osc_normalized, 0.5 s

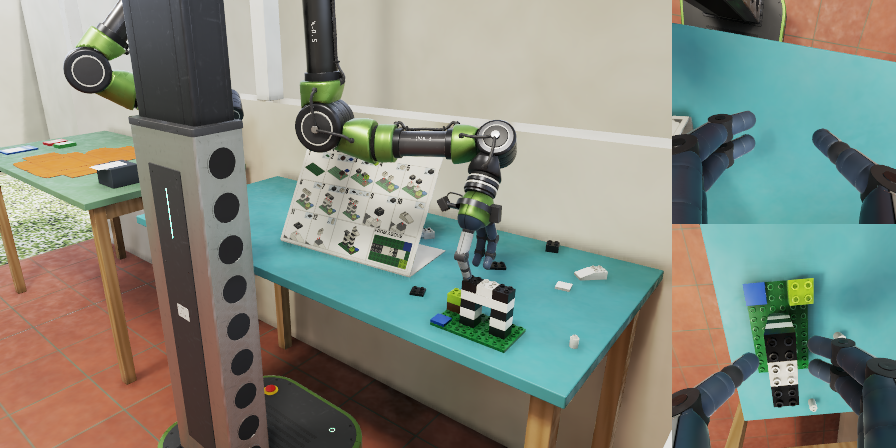R 151 -539 132, 5 -1 -100, 100 5 5, 42, tips 0 -31 145, 12 29 146, -12 29 146. L 130 270 153, -1 0 -100, -8 100 0, 50, tips 0 34 145, 12 -33 146, -12 -33 146. Base. Camera -718 -1000 581, 68 65 -35, 68 -73 -2

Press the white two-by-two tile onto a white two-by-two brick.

[0.567, -0.157, 0.000, -0.006, 0.020, 0.771, 0.32, 0.000, 0.000, 0.000, 0.000, 0.000, 0.000, 0.000, 0.000, 0.000, 0.000, 0.000, 0.000, 0.000, 0.000, 0.000, 0.21, 0.000, 0.000, 0.000, 0.000, 0.000, 0.000, 0.000, 0.000, 0.000, 0.000, 0.000, 0.000]
